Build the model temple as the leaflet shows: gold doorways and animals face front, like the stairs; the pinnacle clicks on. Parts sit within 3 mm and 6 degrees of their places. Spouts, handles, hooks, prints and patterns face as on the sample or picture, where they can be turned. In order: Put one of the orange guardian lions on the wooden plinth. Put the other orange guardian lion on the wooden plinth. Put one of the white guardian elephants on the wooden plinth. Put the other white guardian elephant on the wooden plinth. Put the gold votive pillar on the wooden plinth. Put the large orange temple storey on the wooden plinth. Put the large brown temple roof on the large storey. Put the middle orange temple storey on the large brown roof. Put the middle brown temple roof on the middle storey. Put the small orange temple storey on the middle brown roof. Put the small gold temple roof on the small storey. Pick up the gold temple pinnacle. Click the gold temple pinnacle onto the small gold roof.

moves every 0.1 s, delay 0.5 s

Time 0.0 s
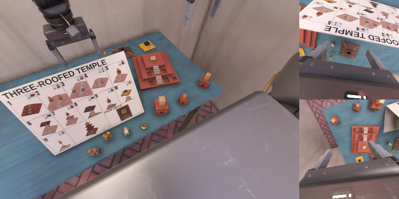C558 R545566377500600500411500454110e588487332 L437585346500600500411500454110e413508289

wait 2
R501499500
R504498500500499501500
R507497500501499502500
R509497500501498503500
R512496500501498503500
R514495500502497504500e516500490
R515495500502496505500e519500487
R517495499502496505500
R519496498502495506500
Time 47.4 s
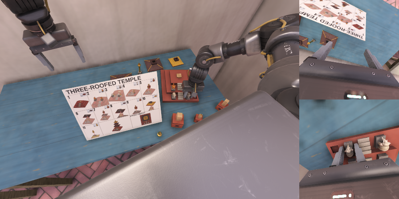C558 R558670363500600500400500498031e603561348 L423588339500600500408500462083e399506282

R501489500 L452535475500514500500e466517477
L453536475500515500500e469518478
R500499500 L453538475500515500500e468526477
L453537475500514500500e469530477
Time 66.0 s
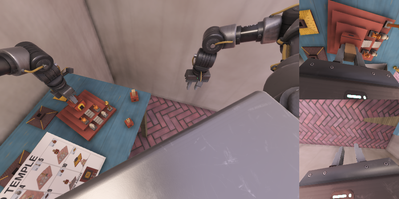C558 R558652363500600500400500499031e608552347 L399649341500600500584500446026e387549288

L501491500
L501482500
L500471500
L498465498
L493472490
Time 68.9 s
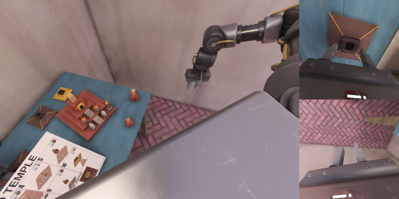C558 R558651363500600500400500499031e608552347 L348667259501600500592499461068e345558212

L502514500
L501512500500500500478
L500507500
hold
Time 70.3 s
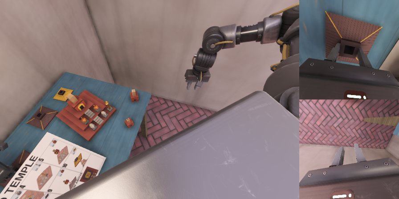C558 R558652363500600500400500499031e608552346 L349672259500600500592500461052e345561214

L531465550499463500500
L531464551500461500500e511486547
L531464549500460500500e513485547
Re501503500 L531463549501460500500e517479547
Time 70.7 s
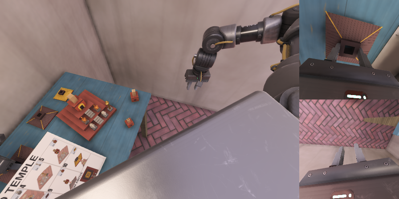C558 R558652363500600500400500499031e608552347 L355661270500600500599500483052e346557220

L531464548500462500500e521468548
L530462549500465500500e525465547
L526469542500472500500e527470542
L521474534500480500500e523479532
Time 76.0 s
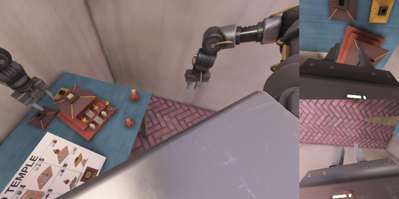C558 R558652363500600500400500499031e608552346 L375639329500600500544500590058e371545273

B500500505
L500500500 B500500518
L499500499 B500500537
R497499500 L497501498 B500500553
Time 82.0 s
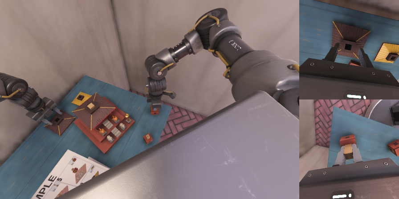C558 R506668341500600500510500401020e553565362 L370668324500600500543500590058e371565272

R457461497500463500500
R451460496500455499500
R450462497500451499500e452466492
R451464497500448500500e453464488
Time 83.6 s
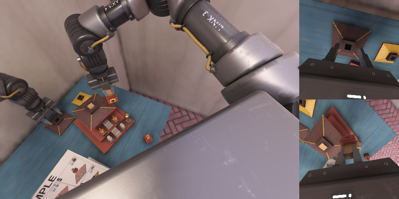C558 R447625337500600500582500557020e500527342 L370668324500600500543500590058e371565272

hold
hold
hold
R497500495
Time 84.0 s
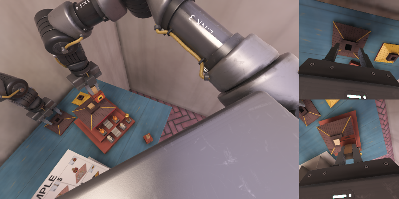C558 R436622336500600500563499578020e493526336 L370668324500600500543500590058e371565272

R492500489
R486501482
R483502479
R486504482
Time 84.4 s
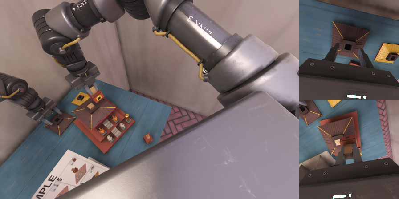C558 R436622337500600500563500578020e493526336 L370668324500600500543500590058e371565272

R492505489
R497506496
R500507499
R501508500
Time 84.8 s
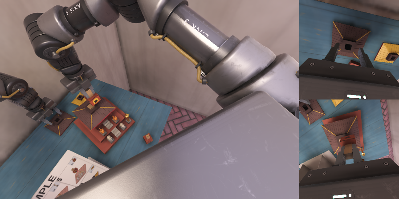C558 R431623330500600500563500578020e488527332 L370668324500600500543500590058e371565272

R500508500
R500510500
R500512500
R501514500
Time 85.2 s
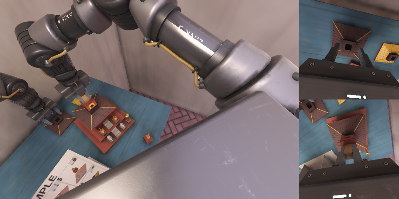C558 R429625327500600500563500578020e485530330 L370668324500600500543500590058e371565272

R501513500
R500508500
R500504500
R501503500
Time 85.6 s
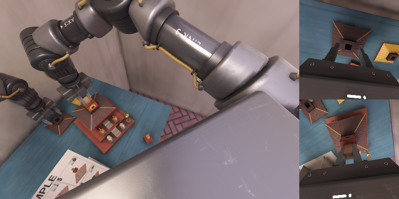C558 R428629328500600500563500578020e485532330 L370668324500600500543500590058e371565273

hold
hold
hold
R501503500500500500510
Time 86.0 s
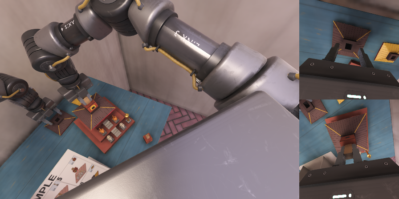C558 R428629328500600500563500578020e484532330 L370668324500600500543500590058e371565273

hold
hold
hold
hold
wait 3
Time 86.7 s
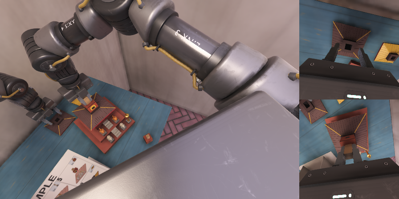C558 R429629328500600500563500578020e485532330 L370668324500600500543500590058e371565273

R500499500
R500492500
R500483500
R500472500
R502466499
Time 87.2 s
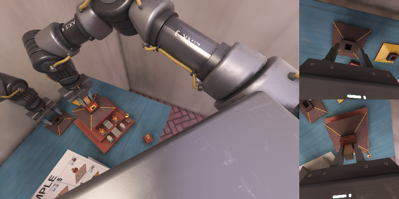C558 R429630327500600500563500578030e485533330 L370668324500600500543500590058e371565272

R512471495500495500500
R525482490500490500500
R540500483500482500500e525484517
R551514479500476500500
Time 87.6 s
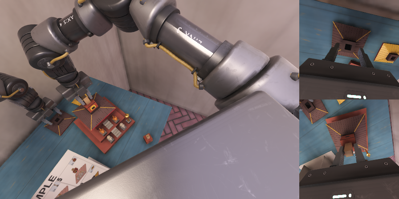C558 R429623327500600500563500578030e486528330 L370668323500600500543500590058e371565272

R555525477499472499500
R553532477499471499500
R551537478500470499500
R548538478500470500500
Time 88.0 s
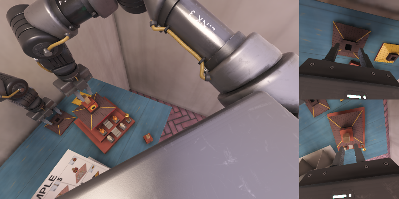C558 R438616324500600501551500586030e494520334 L370668324500600500543500590058e371565272

R548538479499471500500
R550539479499472500500
R551538479500474500500e500532507
R548536479500476499500e498536505
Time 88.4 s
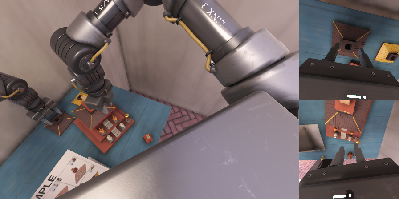C558 R460628314500600501512499599030e501523342 L370668324500600500543500590058e371564272

R542532481500481499500e503543507
R534527485500486500500e508545509
R524519490500491500500e508535505
R515512494500496500500e506523503
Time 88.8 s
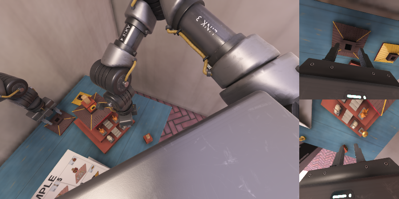C558 R481644305500600500471500596030e503535346 L370668323500600500543500590058e371564272

Re504512502
R502502499
hold
hold
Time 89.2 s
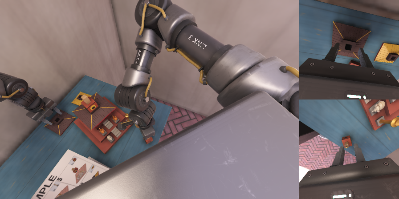C558 R495656299500600500451500587030e505552349 L370668323500600500543500590058e371565272

L501506498
L502511497
L501514497
L500512499501500500478
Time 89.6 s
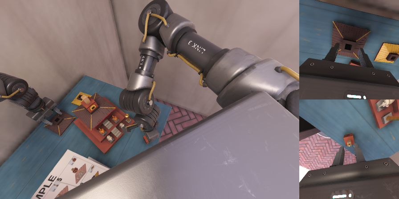C558 R497657299500600500450500587030e506555350 L370668324500600500543500590058e371565272

L500508500
hold
hold
L501499500
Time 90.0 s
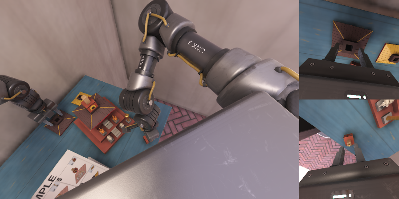C558 R497657299500600500450500587030e506555350 L370672323500600500543500590058e372567272

L501493499
L502484497
L507472489500501500490
L515461479500503500500e478469482
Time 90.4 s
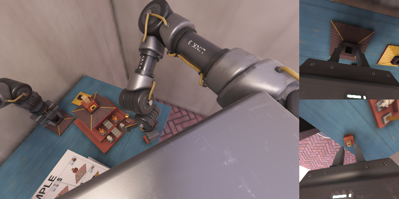C558 R497657299500600500450500587030e506555350 L370674323500600500543500590042e372568272

L523453472500504500500e477462478
L529449470500505500500
L534448473499506499500
L537447479499507499500
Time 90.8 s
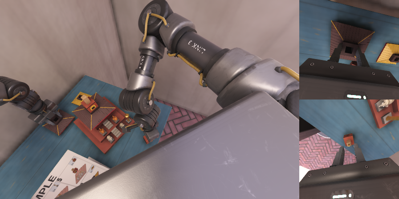C558 R497657298500600500450500587030e506555349 L372668321500600500544500590042e369564269

L539447486499507500500
L541446491499507500500e509459507
L542446497499506500500e517452513
L542448502499506500500e522453515
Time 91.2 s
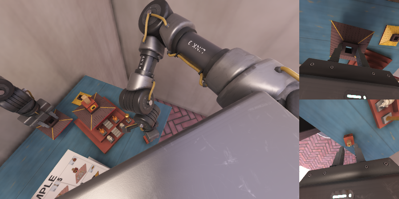C558 R497657299500600500450500587030e506555350 L383648310500600501550499587042e360549261

L538455505499505499500e525455514
L531462508499503499500e524462512
L521475507500502500500e518476509
L514485506500501500500
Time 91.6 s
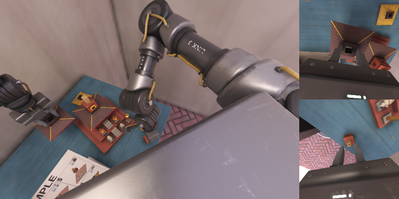C558 R497657299500600500450500587030e507555350 L399626306500600501558499582042e363533262

L507494502
L502497501
hold
hold
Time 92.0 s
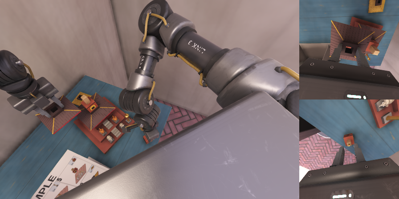C558 R497657299500600500450500587030e506555350 L412610308500600500562500578042e372518267

L505500505
L510500512
L519499523
L526499532
R501500500 L529501534
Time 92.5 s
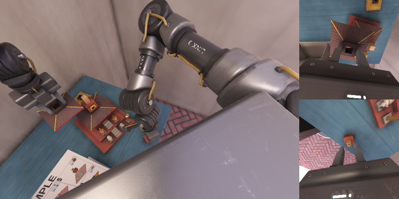C558 R497657299500600500450500587030e506555350 L414609309500600500562500578042e374517268

L526503530
L518504520
L509504511
L503505504
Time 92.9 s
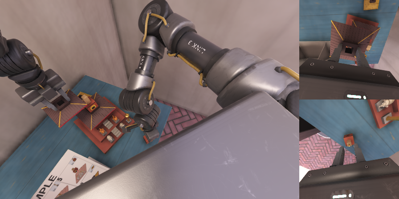C558 R497657299500600500450500587030e507555350 L419609316500600500562500578042e381517276

L500506501
L500507500
L500508500
L500510500
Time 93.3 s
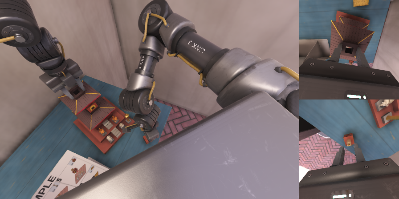C558 R497657298500600500450500587030e506555349 L428610326500600500562500578042e390519283

L500512499e501506503
L500514499e501506503
L501514500
L500514500
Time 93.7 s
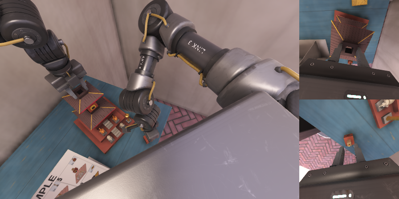C558 R497657298500600500450500587030e506555350 L428613327500600500562500578042e390522284

L500513500
L500510500
L500506500
L500503499
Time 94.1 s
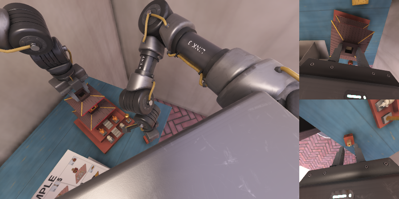C558 R497657298500600500450500587030e506555350 L428619327500600500562500578042e390525286

hold
hold
hold
L500501500500500500511
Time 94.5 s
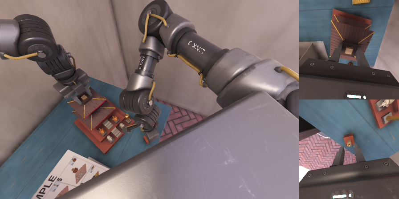C558 R497657298500600500450500587030e506555349 L428624327500600500562500578042e390528287

hold
hold
hold
L500495500
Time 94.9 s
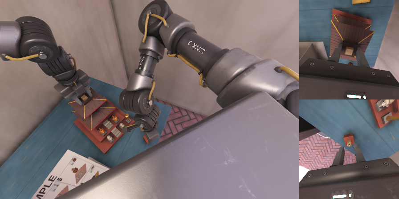C558 R497657298500600500450500587030e506555350 L428624327500600500562500578042e390528287

L500488500
L499481501500501500500
L496478504500504501500
L486483512502511502500
L474494523504522504500
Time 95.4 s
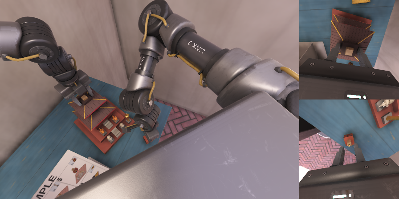C558 R497657298500600500450500587030e506555350 L428624327500600500562500578053e390528287

L464508533507532505494
L460520538509540505500e495507499
L459530538510543504500e491515499
L461538537511543503500e487526499
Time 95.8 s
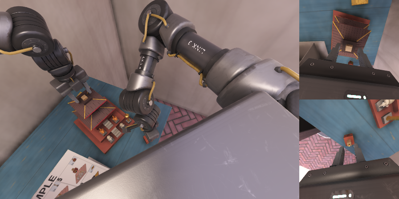C558 R497657299500600500450500587030e506555350 L427617329499600501565500576053e390523285

L465543534511539502500e483538498
L467546532510535501500e484548498
L470545529509530500500e489554499
L475540524507523499500e495550500
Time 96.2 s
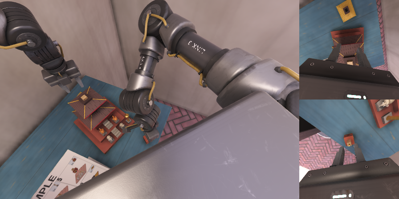C558 R497657298500600500450500587030e506555350 L412621342496599512593499537047e389525285

L481531517505515499500
L490522510503507499500
L496512505501502500500
hold
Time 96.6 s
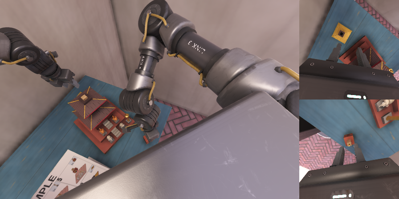C558 R497657299500600500450500587030e506555350 L398638356504597525599500483047e384543285

L500501501
hold
hold
R499506500
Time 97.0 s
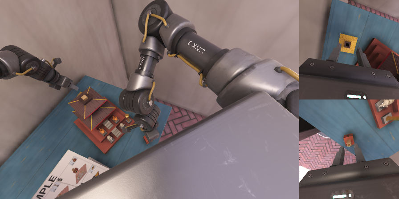C558 R497657298500600500450500587030e506555349 L391650362511595529594500465047e385555286

R499514500500499500500e506519502
R500522500e512532503
R501526500
R501522500
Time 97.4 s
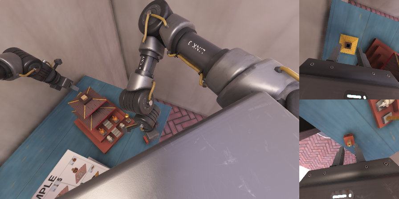C558 R497657298500600500450500587030e506555350 L391651362510595529594500465047e386555286

R500515501500500500479
R500507500
hold
hold
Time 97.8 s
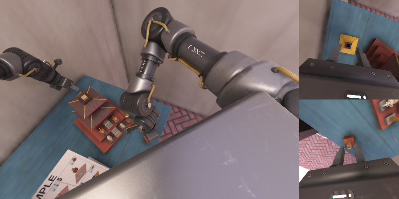C558 R497664298500600500450500586030e510565350 L391651363510595529594500465047e385555286

R500499500
R499493500
R497485500500502500500
R488474504500513500500
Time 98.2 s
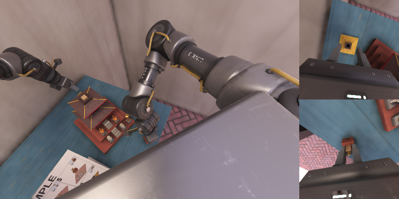C558 R497669299500600500449500586014e511569350 L391651363510595529594500465047e386555286

R477464508500526500500
R468457512500538500500
R463455513500546499500
R462457514500550499500
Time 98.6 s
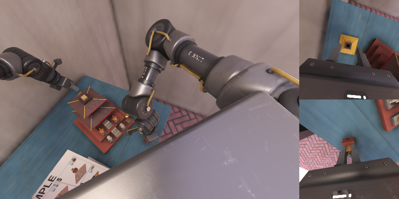C558 R496666299500600500450500587014e510567350 L391651362510595529594500465047e385555286

R463458513500552500500e494460494
R466460512501552500500
R466461512501553500500
R467463512500553500500
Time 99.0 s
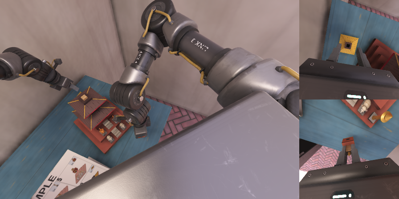C558 R484650303500600500498500600014e507550350 L391651363510595529594500465047e386555286

R467463512500552500500
R467464513500553500500e493475489
R466466512500552500500e490470484
R463466513501552500500e488474483
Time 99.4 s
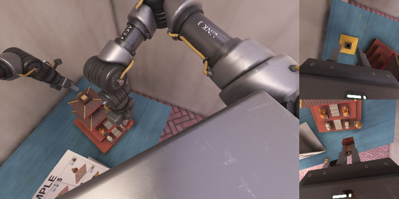C558 R469633308501600500567499574014e505535348 L391651363510595529594500465047e386555286

R462468513501550500500e486479482
R463472513500545500500e485480480
R468478512500536501500e485486482
R476485509501524501500
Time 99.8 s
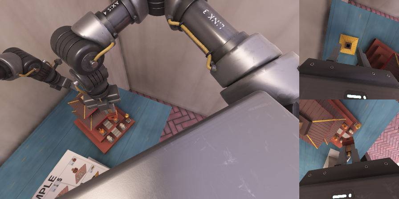C558 R455618313501600500600499508014e502524343 L391651362510595529594500465047e385555286

R486493506500513500500
R494498503500505500500
hold
R500500500
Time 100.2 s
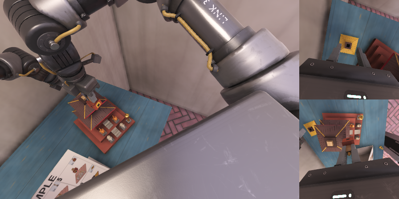C558 R440606319500600500585499447014e496517335 L391651363511595529594500465047e386555286

hold
hold
R496500503
R491500508
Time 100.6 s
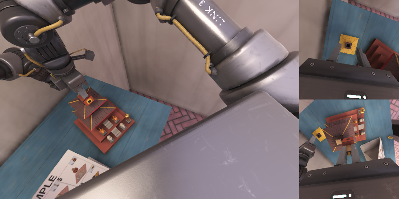C558 R436604320500600500578500437014e494517333 L391651362511595529594500465047e386555286

R485501514
R481502517
R484504514
R490505508
R497506504
